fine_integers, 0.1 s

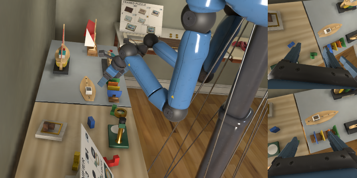R 514 -43 228, 51 23 -83, 58 -80 14, 94. L 473 146 239, 52 -9 -85, 20 -95 23, 71. Base. Camera -249 1132 895, 43 -76 -49, -81 -56 17
51425,-4257,22773,-27913,-9682,-9049,9400,47332,14636,23866,28434,3892,7774,7114,0,0,0

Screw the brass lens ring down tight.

done
